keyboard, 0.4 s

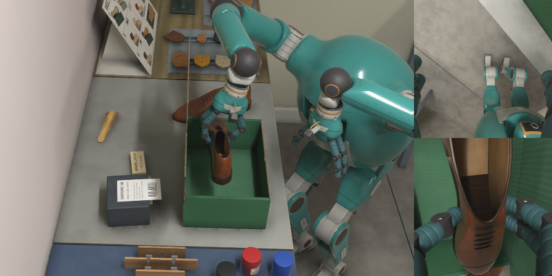R 79 1045 1176, -24 97 -10, -97 -25 -7, 38, tips 0 -31 145, 12 23 146, -12 26 146. L 339 1043 1117, 0 100 0, -68 0 73, 126, tips 0 75 145, 12 -74 147, -12 -74 147. Base. Camera 1231, 3 67 75, 100 -5 0

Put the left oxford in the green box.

R> a11 f23 w3 q1 x15
